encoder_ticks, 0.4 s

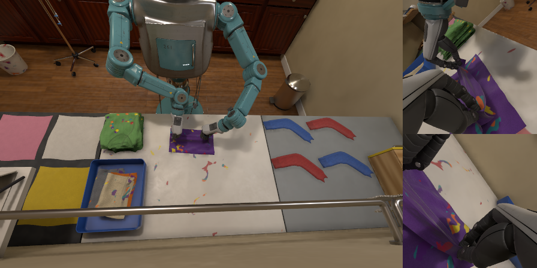R joints 94 0 -117 83 47 -75 99, 538 -3 44, 4 -19 -98, 100 -4 5, 0, tips 16 38 125, 21 51 125, 5 47 125. L joints 65 35 -63 71 96 -68 -63, 538 169 45, 0 0 -100, -6 100 0, 0, tips 14 -46 121, 22 -53 125, 2 -51 124. Torso joints 297. Base. Camera 957 47 905, -45 9 -89, 3 100 9
3114,2051,712,2988,2584,1191,3169,0,16,38,125,21,51,125,5,47,125,2785,2446,1332,2857,3136,1271,1327,0,14,-46,121,22,-53,125,2,-51,124,297,0,0,2048

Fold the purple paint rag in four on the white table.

3105,2060,706,3031,2554,1173,3214,0,19,75,106,19,28,113,5,36,118,2769,2462,1329,2887,3133,1271,1319,0,20,-71,107,19,-33,115,4,-42,119,297,0,0,2048
